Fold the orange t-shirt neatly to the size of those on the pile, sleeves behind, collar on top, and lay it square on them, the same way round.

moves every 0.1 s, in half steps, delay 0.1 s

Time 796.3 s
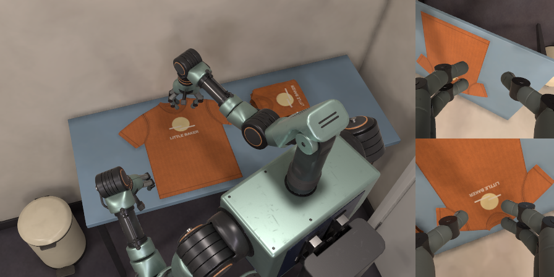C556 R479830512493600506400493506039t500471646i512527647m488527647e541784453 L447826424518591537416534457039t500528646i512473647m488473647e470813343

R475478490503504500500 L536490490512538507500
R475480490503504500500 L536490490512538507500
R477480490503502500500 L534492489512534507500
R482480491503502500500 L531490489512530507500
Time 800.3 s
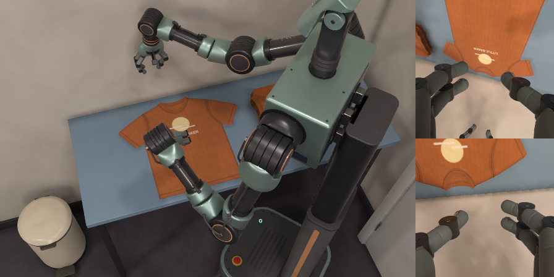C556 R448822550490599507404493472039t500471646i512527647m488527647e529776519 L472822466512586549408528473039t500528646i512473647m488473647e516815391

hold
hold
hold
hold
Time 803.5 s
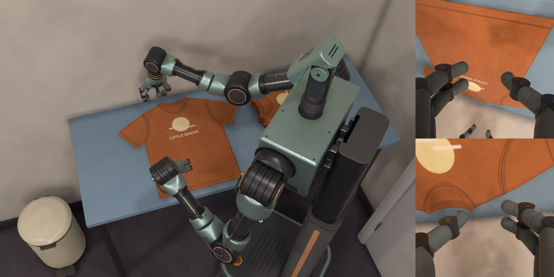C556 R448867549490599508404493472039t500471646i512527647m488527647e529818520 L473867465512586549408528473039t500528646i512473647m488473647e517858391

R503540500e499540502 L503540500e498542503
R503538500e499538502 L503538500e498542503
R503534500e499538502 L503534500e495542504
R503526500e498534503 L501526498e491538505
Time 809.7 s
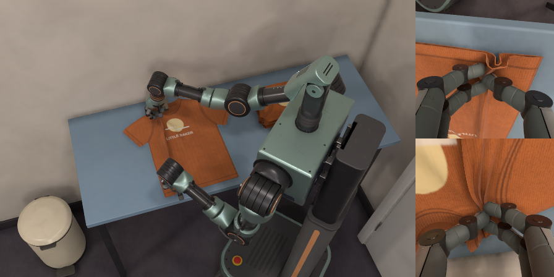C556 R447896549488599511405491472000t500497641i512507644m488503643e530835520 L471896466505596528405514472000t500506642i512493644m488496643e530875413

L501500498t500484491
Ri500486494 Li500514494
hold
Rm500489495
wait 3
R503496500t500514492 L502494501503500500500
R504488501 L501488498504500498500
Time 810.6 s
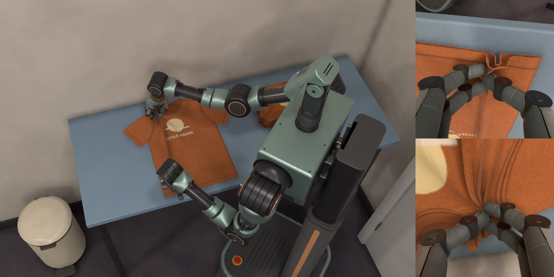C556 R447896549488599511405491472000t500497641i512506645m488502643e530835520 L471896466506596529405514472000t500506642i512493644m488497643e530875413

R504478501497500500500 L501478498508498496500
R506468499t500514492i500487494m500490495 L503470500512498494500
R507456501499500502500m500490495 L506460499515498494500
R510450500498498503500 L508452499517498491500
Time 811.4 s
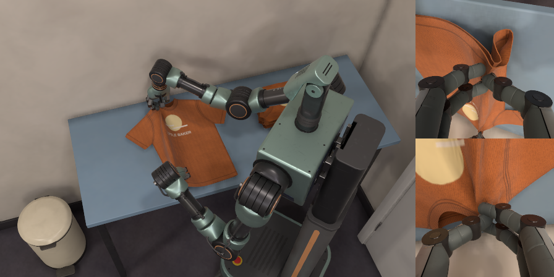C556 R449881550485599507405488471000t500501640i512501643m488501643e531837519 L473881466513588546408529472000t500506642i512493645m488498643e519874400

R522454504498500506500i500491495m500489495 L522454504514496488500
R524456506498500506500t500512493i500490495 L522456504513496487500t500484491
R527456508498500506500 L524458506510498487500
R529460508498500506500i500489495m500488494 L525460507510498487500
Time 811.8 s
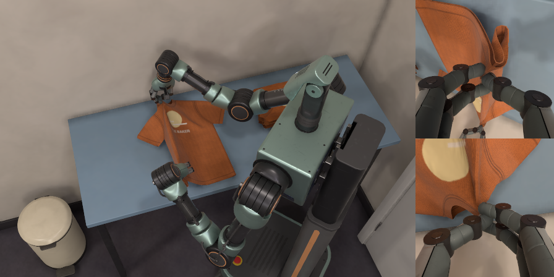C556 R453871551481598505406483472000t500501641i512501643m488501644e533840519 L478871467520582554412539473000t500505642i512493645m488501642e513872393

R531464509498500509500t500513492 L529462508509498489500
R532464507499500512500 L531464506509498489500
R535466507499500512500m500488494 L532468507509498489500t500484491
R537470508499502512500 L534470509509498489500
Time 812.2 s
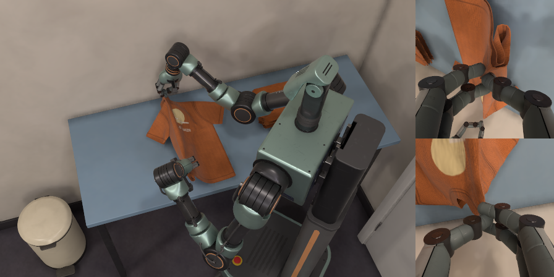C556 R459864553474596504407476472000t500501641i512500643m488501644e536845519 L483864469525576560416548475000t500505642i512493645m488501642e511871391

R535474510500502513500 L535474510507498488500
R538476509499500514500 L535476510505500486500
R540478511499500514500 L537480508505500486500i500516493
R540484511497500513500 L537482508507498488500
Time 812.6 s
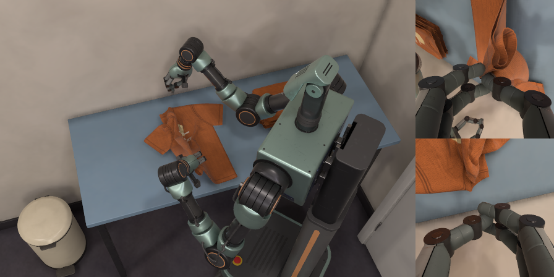C556 R466858555464593503410467473000t500501641i512500643m488501644e542850520 L491858472531570564421556476000t500505642i512493645m488501642e512871392

R541488509497500513500 L538486509507498488500
R539488508499502512500t500508496i500493497m500492496 L538490509504500488500m500507497
R535492510500502510500t500502499i500498500m500497499 L535492507503500490500
R528496509498500509500t500496502i500503502m500502502 L528494506503498492500
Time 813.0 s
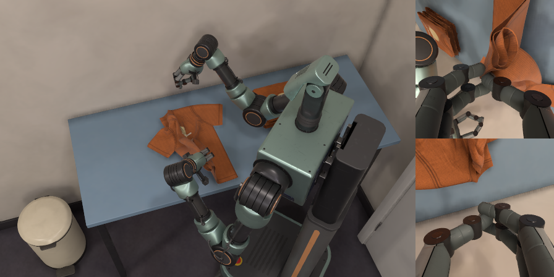C556 R474856557456590503413458474000t500501641i512501644m488501644e549856524 L498856474537565567426564478000t500505642i512493645m488501642e518873395

R522498504498500506500t500494502i500505502m500503502 L522498504m500508496
R514496501t500494502m500503501 L515500504502500497500t500483491
R507498501 L507498501
Rt500495502
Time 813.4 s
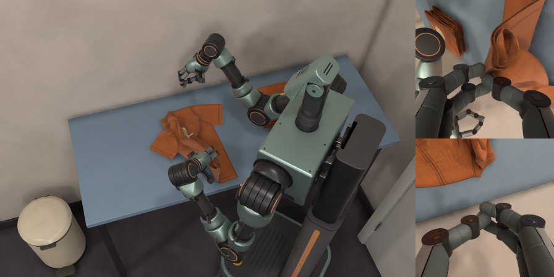C556 R478855559453588502415455474000t500499642i512502645m488503645e554859526 L502856475538562568429567479000t500505642i512493645m488501642e523875398

Rt500495502i500505502 Lt500483490i500517492
hold
Rt500494502m500503502
hold
R501496498i500505502
Rm500503501
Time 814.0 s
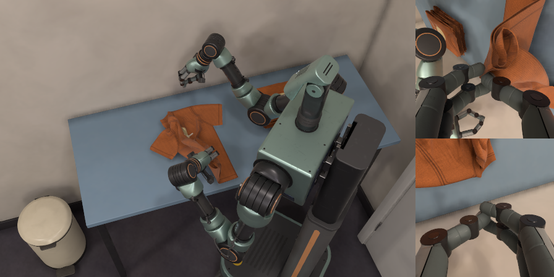C556 R478856559453588502414455474000t500497642i512503645m488504646e554859527 L502855475538562568429567479000t500504643i512492645m488501643e523875398

hold
R501502498t500494502i500505501m500506501
R499504494497498500500t500480503i500519502m500520502
R495510491493496499500t500468502i500529501m500532501
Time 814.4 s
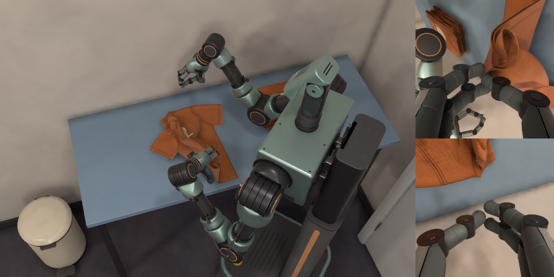C556 R478856559453588502414455474000t500492644i512508647m488507647e554859526 L502855475538562568429567479000t500504643i512492645m488501643e523875398

R489514489491496498500t500470500i500523500m500526500
R485518486491496498500i500520498m500520498
R484520482491494498500t500492499
R485522481492494497500m500505499
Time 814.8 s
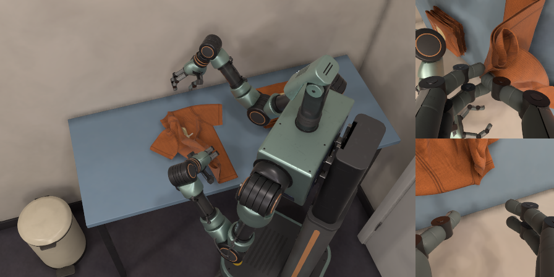C556 R475859556454589496415455475059t500459646i512535648m488537648e553859526 L502855475538562568429567479000t500504643i512492645m488501643e523875398

R484520482494496495500
R484520482495498494500t500501500i500501500
R482522481496498492500
R482522481497498488500i500499500
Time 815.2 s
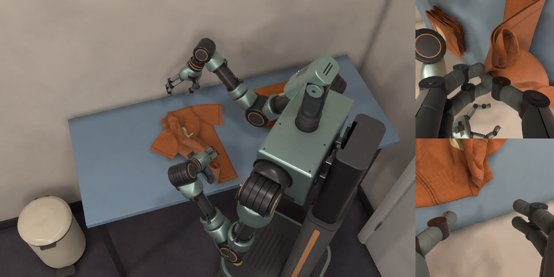C556 R472864552458590490414457474067t500457645i512542647m488541647e551858524 L502855475538562568429567479000t500504643i512492645m488501643e523875398

R482520481498498486500
R484520482498496486500
R484520482497496488500
R484520482497498488500
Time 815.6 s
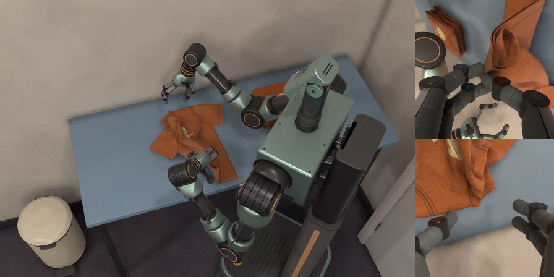C556 R468869548467594487410465473066t500458645i512541647m488541647e546855521 L502855475538562568429567479000t500504643i512492645m488501643e523875398

R484520482496500489500
R484520482496498492500
R485520483498498493500
R490514487496498495500
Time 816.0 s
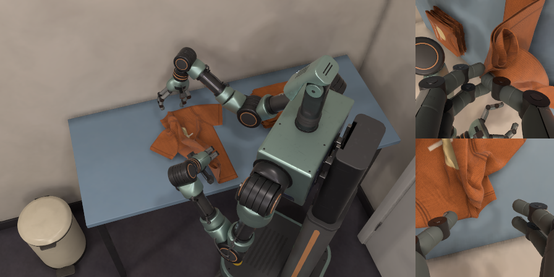C556 R464874544475596484408472472066t500458645i512541647m488541647e542851519 L502855475538562569429567479000t500504643i512492645m488501643e523875398

R495510491
R498504496
R501500498500500500500
hold
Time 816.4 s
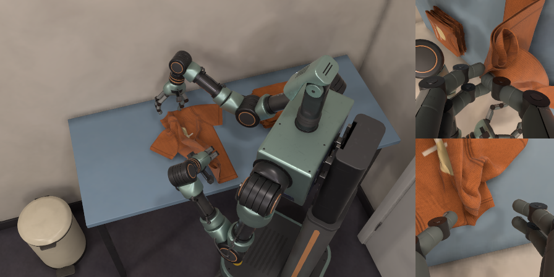C556 R462877542478596483408474472066t500458645i512541647m488541647e541850519 L502855475538562568429567479000t500504643i512492645m488501643e523875398

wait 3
R500498500
hold
hold
R502502497500500497500t500502500i500498500m500498500
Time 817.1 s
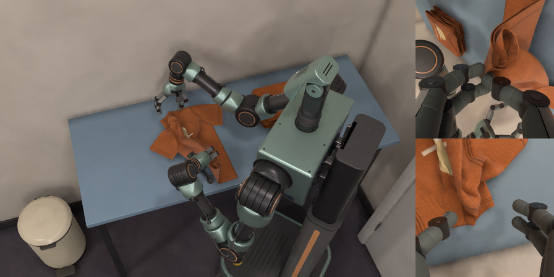C556 R462877542478596483408474472066t500458645i512541647m488541647e541850519 L502855475538562568429567479000t500504643i512492645m488501643e523875398

R504508495498500493500t500505500i500495500m500495500
R505516494497498488500
R508522493497498485500t500502500i500498500m500498500
R508524493498500486500t500510499i500492499m500493499
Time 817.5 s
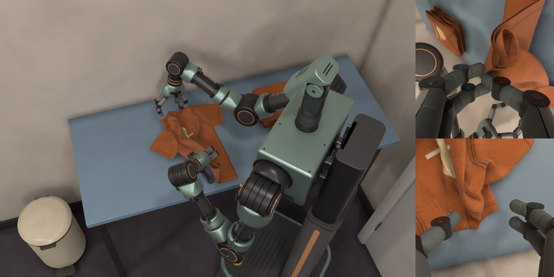C556 R463879541485597481406480472058t500462645i512537647m488538647e540849519 L502855475538562568429567479000t500504643i512492645m488501643e523875398

R508524493500500490500t500504500i500497500m500496500
R506524495502500491500t500499500i500499500m500499500
R506526495502500494500i500503500
R504524498502500494500t500497500
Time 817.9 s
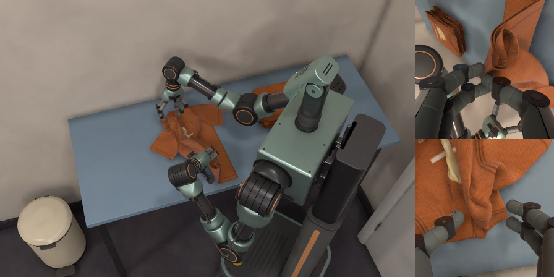C556 R464885540493598481405488472052t500465645i512534647m488534647e539847519 L502855475538562568429567479000t500504643i512492645m488501643e523875398

R504526498502500494500
R501524498502500494500
R502524497502500494500
R503518500501500496500
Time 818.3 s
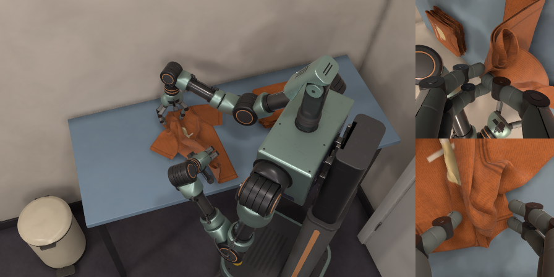C556 R464891540497599483404492471055t500463645i512536646m488535647e538847519 L502855475538562568429567479000t500504643i512492645m488501643e523875398

R503512500501500496500
hold
R501500498
hold
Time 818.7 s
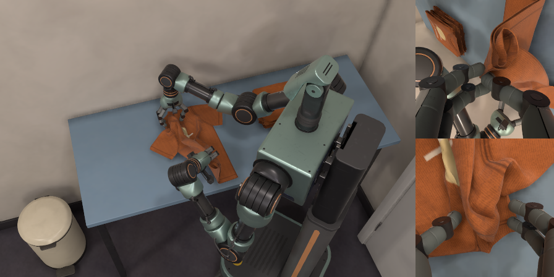C556 R464893540500599484404495471055t500463645i512536646m488535647e538846519 L502855475538562568429567479000t500504643i512492645m488501643e523875398

R503498500
Rt500503500i500496500m500497500
Rt500506499m500495499
R502496497t500503500i500497500m500497500
Rm500499500
R504498495t500506499i500494499m500495499
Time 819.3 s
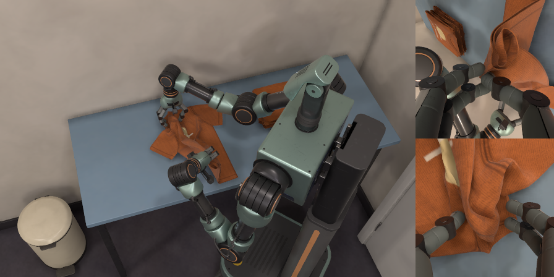C556 R464893540500599484404495471048t500467645i512533646m488532646e538846519 L502855475538562568429567479000t500504643i512492645m488501643e523875398

Rt500503500i500497500m500497500
R502498497t500504500i500495500m500495500
R502498497t500503501i500496501m500496501
Rt500507501i500492501m500492501
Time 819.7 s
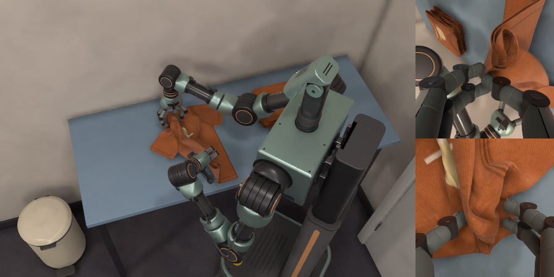C556 R465893539500599484404495471040t500471645i512529646m488528646e538846518 L502855475538562568429567479000t500504643i512492645m488501643e523875398

R504498498t500504500i500495500m500495500
Rt500505500i500494500m500494500
Rt500505499i500495499m500496499
Rt500514496i500489497m500489497
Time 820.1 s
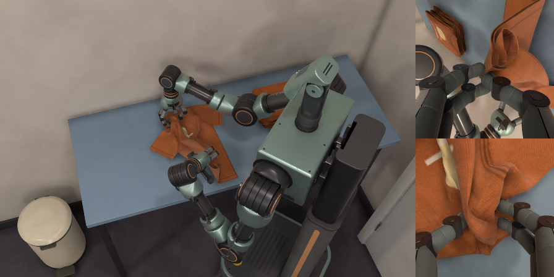C556 R465893539500599484404495471028t500477645i512522647m488521647e538847518 L502855475538562568429567479000t500504643i512492645m488501643e523875398

Rt500522491i500483494m500483494
Rt500521491i500483494m500483494
Rt500515493i500487495m500487495
Rt500511496i500490497m500489497
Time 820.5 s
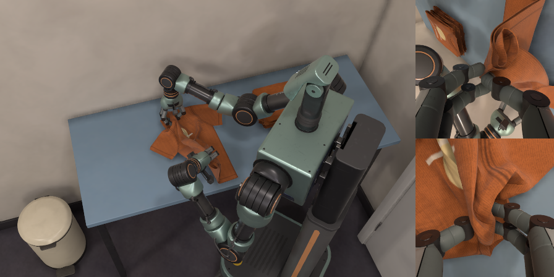C556 R465893539500599484404495471000t500493641i512510644m488509644e538847518 L502855475538562568429567479000t500504643i512492645m488501643e523875398

Rt500512495i500489496m500489496
Ri500488496m500488496
Rt500514494i500487495m500487495
Rt500514493
Rt500515493i500486494m500486494
Rt500515492
hold
Rm500485494
hold
hold
Rt500516492i500485494m500485493
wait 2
Rt500517491i500485493
hold
Rm500484493
hold
R503492500500500503500
R502488501499500504500i500484493
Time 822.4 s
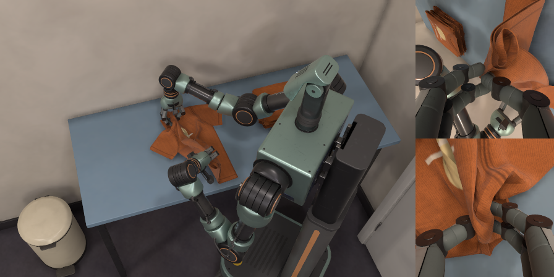C556 R465893539500599484404495471000t500492643i512509645m488508646e538847518 L502855475538562568429567479000t500504643i512492645m488501643e523875398

R503480502498500506500
R504474505498500506500
R504466505498500509500
R502462507497500510500
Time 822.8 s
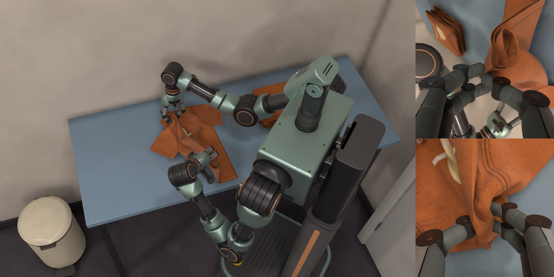C556 R465889540495598482405490471000t500492643i512509646m488508646e539848518 L502855475538562568429567479000t500504643i512492645m488501643e523875398

R504462508497500510500m500484492
R504460511499500512500
R507458511503500512500
R510458513507502513500
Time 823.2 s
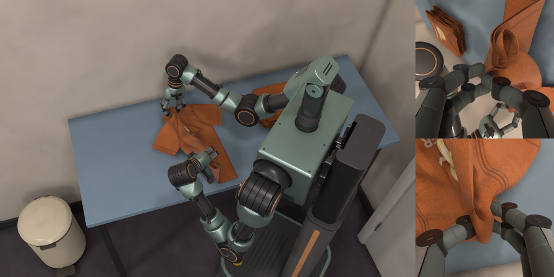C556 R465881542487597481406482472000t500492643i512509646m488508646e540849519 L502855475538562568429567479000t500504643i512492645m488501643e523875398

R510458513509504515500
R510460513509502515500t500518491i500484492
R512460514506502515500
R513460515502502517500
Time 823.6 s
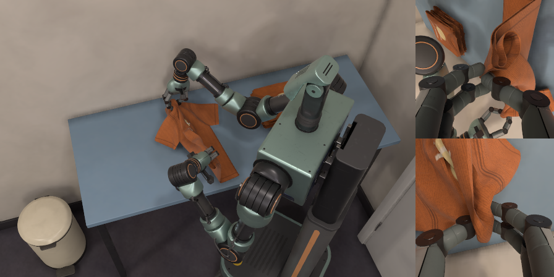C556 R466873545477596487408474472000t500493643i512509646m488508646e542852518 L502855475538562568429567479000t500504643i512492645m488501643e523875398

R516460515501502518500
R516462515501502518500
R516464512502502517500
R516466512501502516500
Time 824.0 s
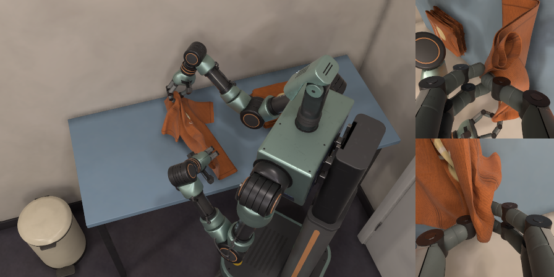C556 R469864548464593489411462473000t500493643i512509646m488508646e546855520 L502855475538562568429567479000t500504643i512492645m488501643e523875398

R517468511502502514500
R519470512502502514500
R518476509501502511500
R515482509501502508500
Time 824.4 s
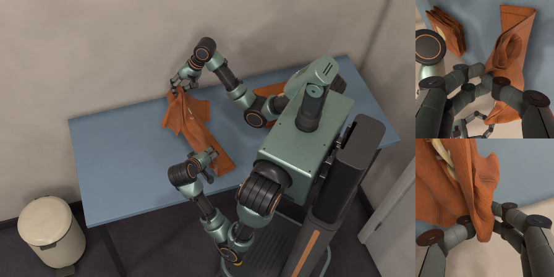C556 R472858551454588490415453474000t500493643i512509646m488508646e550857523 L502855475538562568429567479000t500504643i512492645m488501643e523875398

R511486506501502506500
R508490503
R504494501
Rm500483492
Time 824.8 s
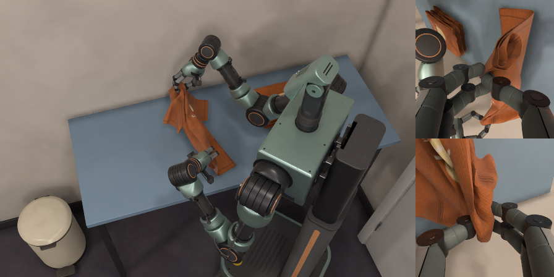C556 R474856552451587491417451475000t500493643i512509646m488508646e552858525 L502855475538562568429567479000t500504643i512492645m488501643e523875398

hold
R503498500500500503500
Ri500483492
R503498500500500500500
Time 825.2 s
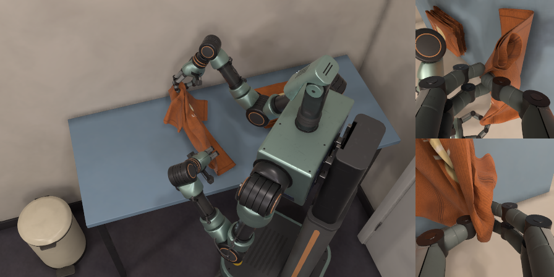C556 R474856552450586491417450475000t500493643i512509646m488509646e552858525 L502855475538562568429567479000t500504643i512492645m488501643e523875398

hold
hold
hold
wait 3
R498498499499504502500 L498500499499500502500
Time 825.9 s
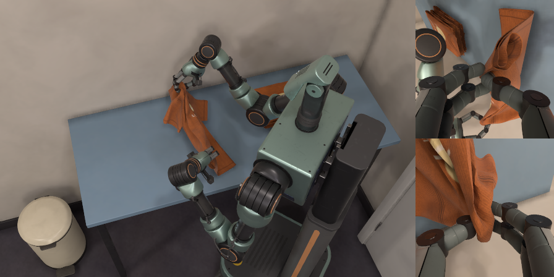C556 R474856552451587491417450475000t500493643i512509646m488509646e552858525 L502855475538562568429567479000t500504643i512492645m488501643e523875398

R494500498497506500500 L492502497499500504500
R490504497493512499500 L485504493499500507500
R484508495490518497500 L476508492498500509500
R478510496488520499500 L472510491497500510500
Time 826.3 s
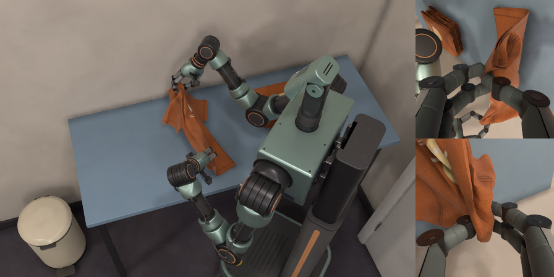C556 R472857552451586491415450483000t500493643i512509646m488509646e552858525 L500856474536564568427564478000t500504643i512492645m488501643e521874396

R478508496488520499500 L470512489497500510500
R478510496488522499500 L470512489496500512500
R476512494488522499500t500518490 L467514490494502511500
R475514496486522499500 L465516490491502511500
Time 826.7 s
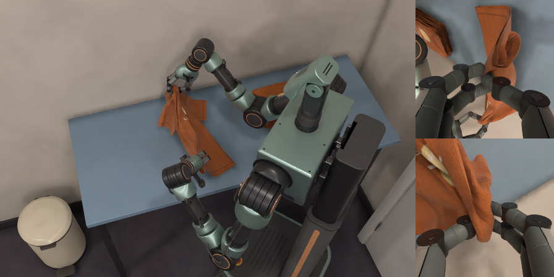C556 R466859551451587491413451500000t500493643i512509646m488508646e549857522 L493859472531569566422558477000t500504643i512492645m488501643e516872391

R475514496486524499500 L465516490491504511500
R475516496488524499500 L465516490493502509500
R474516495488522499500 L466518489494502508500
R475516493488520499500 L466520489497500508500
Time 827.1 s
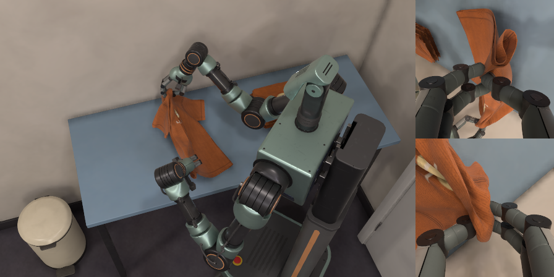C556 R461863550451587491414453520000t500493643i512509646m488508646e547855520 L485864470528574561418551475000t500504643i512492645m488501643e511871390

R476516494488520499500 L466520491498500509500
R476518494488522499500 L467520490
R478518496488520499500 L469518491499500504500
R484514498492514501500 L478516493499500504500
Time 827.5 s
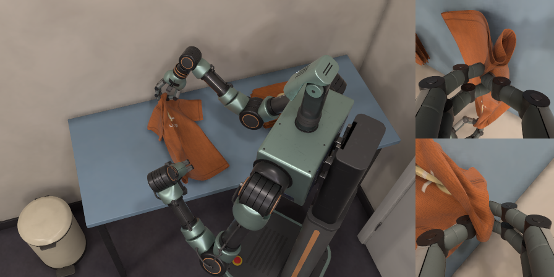C556 R455867548451587491417457537000t500493643i512509646m488508646e545854519 L477868467525576560415547475000t500504643i512492645m488501643e508869386

R488508499494510501500 L485510496
hold
hold
L503498500
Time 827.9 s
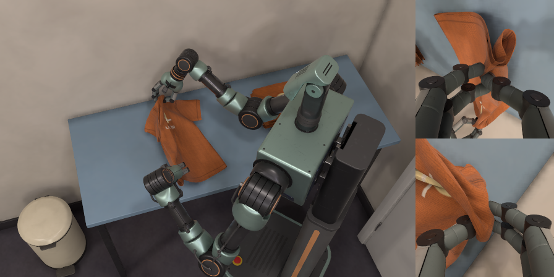C556 R453869548451587491420459543000t500493643i512509646m488508646e544853519 L474870467524577559415546475000t500504643i512492645m488501643e507867383

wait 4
R504504501500500497500 L498500499497500500500
R504512501498498493500 L496502499495502504500
R506520502496496489500 L491506498494502505500
R509526502497496488500 L488510496491502505500
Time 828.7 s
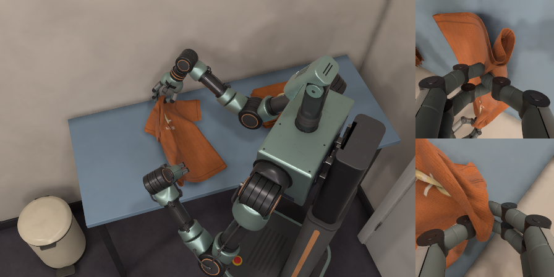C556 R453870548453588490418461543000t500493643i512509646m488508646e544853519 L473871466523578558414544474000t500504643i512492645m488501643e507868385

R512528501499498484500 L486512495
R510528500502500484500 L484512495498502503500
R510528500504500485500 L482514494
R510530500504500485500 L484514495
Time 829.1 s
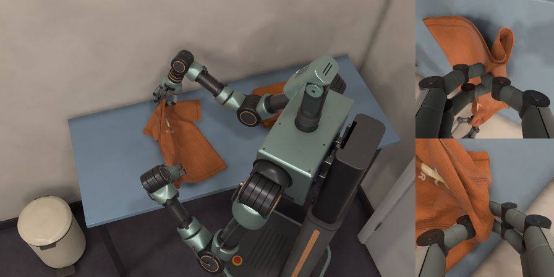C556 R455877548463592489414470541000t500493643i512508646m488508646e543851520 L470874466522581554413541474000t500504643i512492645m488501643e506868387

R510528500504500488500 L486514495
R510524500503500490500 L486512495
R510524500502500491500 L486512495
R507520501502500494500 L488508496
